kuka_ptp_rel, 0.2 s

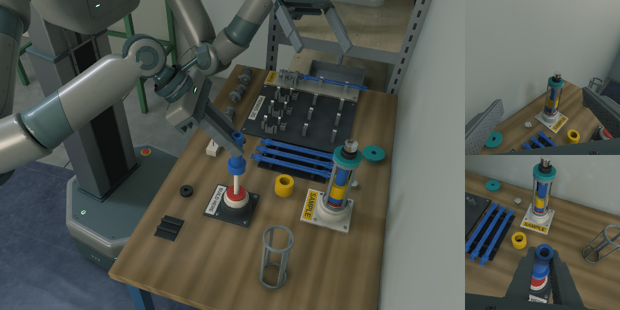R joints 52 52 -46 124 -128 79 37, 646 -244 204, 61 24 -75, 37 -93 0, 23. L joints 36 -14 7 119 28 -97 167, 703 51 303, 71 -61 -35, -57 -79 23, 128. Torso joints 738. Camera 939 -780 787, -35 61 -71, 87 50 1

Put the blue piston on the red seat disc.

R: PTP_REL {A1 -3.94, A2 -0.09, A3 -0.95, A4 -1.00, A5 -3.67, A6 -3.48, A7 -0.40}
R: GRIP(17.1)
